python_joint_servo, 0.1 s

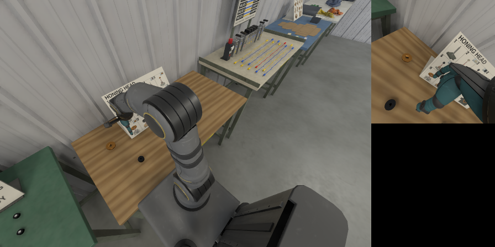R joints 2 8 4 118 -6 30 16, 463 24 212, -21 8 -97, 96 -15 -22, 48, tips 13 -2 104, 13 80 105, 5 36 62. Torso joints 577. Base. Camera -9 106 762, 42 -43 -79, -72 -70 0
arm.servo_j([0.033, 0.133, 0.071, 2.066, -0.103, 0.526, 0.285])
arm.gripper.move(0.048)
arm.move_thumb(0.013, -0.002, 0.104)
arm.move_index(0.013, 0.080, 0.105)
arm.move_middle(0.005, 0.036, 0.062)
torso.move(0.577)
base.move(0.000, 0.000, 0.000)

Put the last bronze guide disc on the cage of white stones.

arm.servo_j([-0.194, 0.319, 0.001, 1.902, -0.390, 0.479, 0.788])
arm.move_index(0.013, 0.081, 0.105)
